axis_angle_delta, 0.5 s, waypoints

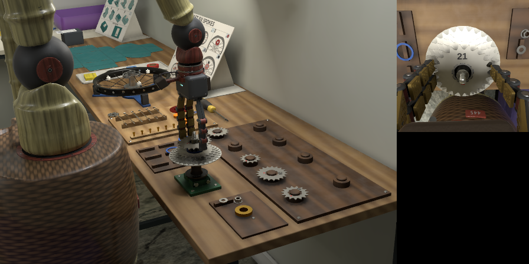R 381 50 936, -1 0 -100, 10 -99 0, 88. Camera -1 -1190 1487, 28 88 -38, 94 -32 -6

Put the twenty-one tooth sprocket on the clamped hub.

position: 0.1 0.0 -0.9; rotation: -0.34 0.63 -0.69 0.4; gripper: 8.3
